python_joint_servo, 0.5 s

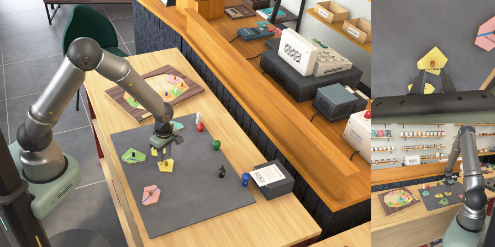R joints 57 30 11 117 -9 34 -118, 341 -334 65, 0 0 -100, -98 20 0, 30. Torso joints 504. Base. Camera -535 -923 1134, 66 37 -65, 50 -87 1
arm.servo_j([0.994, 0.520, 0.187, 2.042, -0.163, 0.594, -2.067])
arm.gripper.move(0.030)
torso.move(0.504)
base.move(0.000, 0.000, 0.000)

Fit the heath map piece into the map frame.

arm.servo_j([0.972, 0.602, 0.143, 2.028, -0.159, 0.525, -2.080])
torso.move(0.505)
